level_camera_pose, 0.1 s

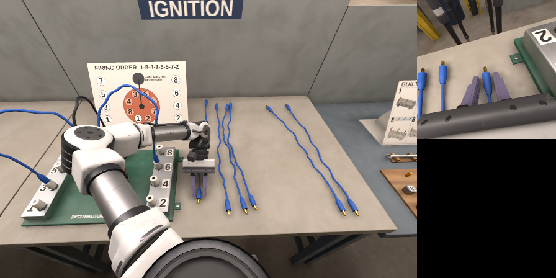R -34 618 313, 0 64 -77, -100 0 1, 28. Base. Head -2 47. Camera 633, 0 73 68, 100 0 0
R492655328500564423400500501028 B500500500 E500500

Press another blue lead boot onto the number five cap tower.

R492654328500564423400500501000
